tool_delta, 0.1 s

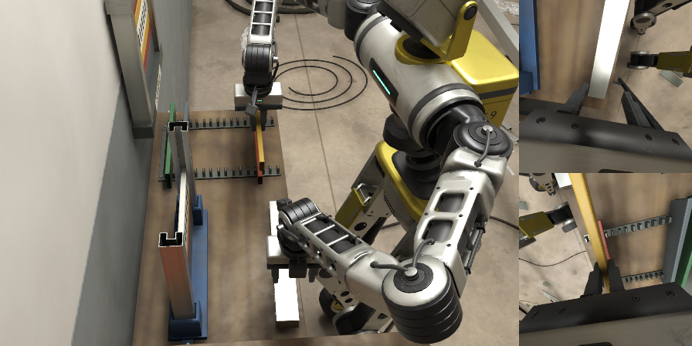R -4 894 1036, 0 100 9, -100 0 -6, 12. L 68 933 622, 0 99 12, 100 0 3, 61. Base. Camera 1790, 0 72 70, 100 0 0

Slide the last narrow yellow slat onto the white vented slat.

R535518464500500500488 L500500500 B500500500
